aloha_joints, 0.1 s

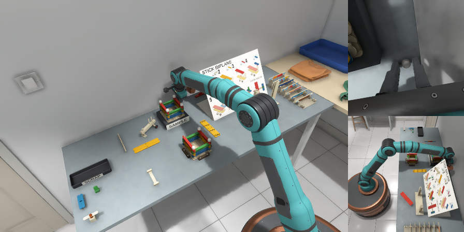R joints 19 31 74 -3 63 94, 944 -309 20, 18 -11 -98, 91 -35 20, 26. Base. Camera 214 519 902, 51 -53 -67, -77 -63 -9
[0.326, 0.543, 1.294, -0.050, 1.095, 1.632, 0.23, 0.000, 0.000, 0.000]

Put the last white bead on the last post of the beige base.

[0.325, 0.544, 1.292, -0.050, 1.097, 1.632, 0.00, 0.000, 0.000, 0.000]
